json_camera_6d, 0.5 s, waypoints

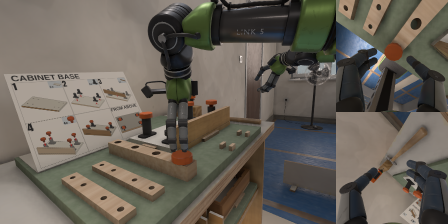R 437 -135 889, -34 60 72, -5 75 -66, 63, tips 0 -41 145, 12 40 147, -12 40 147. L 29 64 428, 4 100 4, 17 -5 98, 64, tips 0 41 145, 12 -40 146, -12 -40 147. Base. Camera 1077, -6 -98 -18
{"right": {"position": [0.437, -0.135, 0.889], "rotation": [0.938, 0.259, 0.232, -0.045, 0.753, -0.656], "gripper": 0.063, "thumb": [0.000, -0.041, 0.145], "index": [0.012, 0.040, 0.147], "middle": [-0.012, 0.040, 0.147]}, "left": {"position": [0.029, 0.064, 0.428], "rotation": [-0.985, 0.028, 0.169, 0.167, -0.050, 0.985], "gripper": 0.064, "thumb": [0.000, 0.041, 0.145], "index": [0.012, -0.040, 0.146], "middle": [-0.012, -0.040, 0.147]}, "base": [0.000, 0.000, 0.000]}

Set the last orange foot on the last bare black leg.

{"right": {"position": [0.438, -0.135, 0.889], "rotation": [0.938, 0.262, 0.226, -0.048, 0.746, -0.665], "gripper": 0.063, "thumb": [0.000, -0.041, 0.145], "index": [0.012, 0.041, 0.146], "middle": [-0.012, 0.040, 0.147]}, "left": {"position": [0.029, 0.065, 0.428], "rotation": [-0.985, 0.028, 0.169, 0.167, -0.048, 0.985], "gripper": 0.065, "thumb": [0.000, 0.041, 0.145], "index": [0.012, -0.041, 0.146], "middle": [-0.012, -0.040, 0.147]}, "base": [0.000, 0.000, 0.000]}
